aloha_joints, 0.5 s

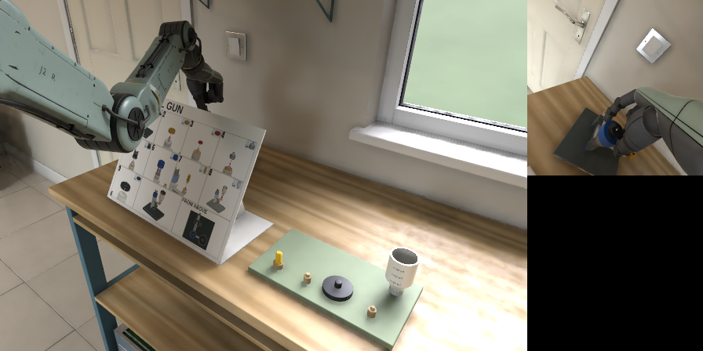R joints -35 44 67 -8 -74 12, 718 430 181, 1 0 -100, 93 38 1, 13, tips -4 33 149, 43 77 150, 8 54 83, -13 51 74. Torso joints 692. Camera 85 -442 565, 62 61 -49, 71 -71 2
[-0.603, 0.770, 1.168, -0.137, -1.296, 0.212, 0.11, -0.004, 0.033, 0.149, 0.043, 0.077, 0.150, 0.008, 0.054, 0.083, -0.013, 0.051, 0.074, 0.692]

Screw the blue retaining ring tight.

[-0.603, 0.769, 1.171, -0.137, -1.297, 0.212, 0.07, 0.008, 0.036, 0.148, 0.033, 0.074, 0.148, 0.008, 0.054, 0.083, -0.013, 0.051, 0.074, 0.692]
